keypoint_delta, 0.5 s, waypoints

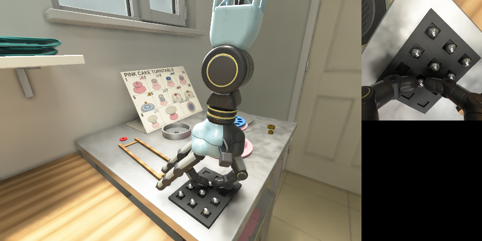R 60 301 332, -11 99 2, -99 -11 11, 8, tips 0 -18 158, 30 118 162, 0 13 160, -30 118 162. Base. Camera 315, -2 35 93, 100 4 0

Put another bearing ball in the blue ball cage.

R508440537495500500512502498t500502499i500495504m500497499r500495504
